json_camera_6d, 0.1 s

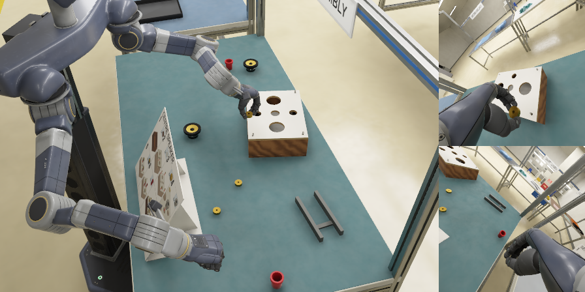R -31 291 1074, 5 72 69, 94 -27 21, 0, tips 15 43 124, 24 50 125, 6 51 125, -10 41 60, -21 41 55. L 104 -116 1537, 5 72 69, -77 47 -43, 18, tips 16 -30 124, 24 -64 125, 7 -62 125, -10 -43 55, -22 -42 51. Base. Camera 2012, -5 -72 -69
{"right": {"position": [-0.031, 0.291, 1.074], "rotation": [-0.340, -0.637, 0.692, 0.939, -0.270, 0.213], "gripper": 0.000, "thumb": [0.015, 0.043, 0.124], "index": [0.024, 0.050, 0.125], "middle": [0.006, 0.051, 0.125], "ring": [-0.010, 0.041, 0.060], "little": [-0.021, 0.041, 0.055]}, "left": {"position": [0.104, -0.116, 1.537], "rotation": [0.634, 0.512, -0.579, -0.772, 0.468, -0.431], "gripper": 0.018, "thumb": [0.016, -0.030, 0.124], "index": [0.024, -0.064, 0.125], "middle": [0.007, -0.062, 0.125], "ring": [-0.010, -0.043, 0.055], "little": [-0.022, -0.042, 0.051]}, "base": [0.000, 0.000, 0.000]}

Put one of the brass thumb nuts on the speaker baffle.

{"right": {"position": [-0.031, 0.291, 1.074], "rotation": [-0.340, -0.637, 0.692, 0.939, -0.270, 0.212], "gripper": 0.000, "thumb": [0.015, 0.046, 0.123], "index": [0.023, 0.048, 0.124], "middle": [0.006, 0.050, 0.124], "ring": [-0.010, 0.041, 0.060], "little": [-0.021, 0.041, 0.055]}, "left": {"position": [0.113, -0.104, 1.549], "rotation": [0.752, 0.423, -0.505, -0.656, 0.547, -0.519], "gripper": 0.003, "thumb": [0.017, -0.046, 0.119], "index": [0.023, -0.056, 0.122], "middle": [0.006, -0.055, 0.122], "ring": [-0.010, -0.043, 0.055], "little": [-0.022, -0.042, 0.051]}, "base": [0.000, 0.000, 0.000]}
